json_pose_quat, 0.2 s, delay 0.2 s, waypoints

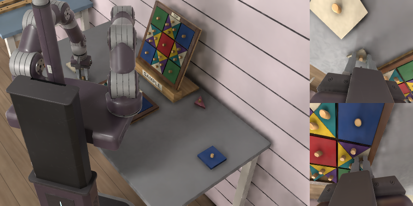R 286 -112 36, 0 0 -100, -24 -97 0, 13. L 484 192 27, 0 -1 -100, 9 -100 0, 32. Base. Camera -965 -590 1389, 69 19 -69, 28 -96 1
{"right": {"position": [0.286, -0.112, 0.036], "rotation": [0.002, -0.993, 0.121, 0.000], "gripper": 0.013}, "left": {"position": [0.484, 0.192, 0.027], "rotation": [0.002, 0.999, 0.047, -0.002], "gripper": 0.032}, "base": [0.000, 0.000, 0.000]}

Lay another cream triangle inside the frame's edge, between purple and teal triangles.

{"right": {"gripper": 0.032}, "base": [0.000, 0.000, 0.001]}
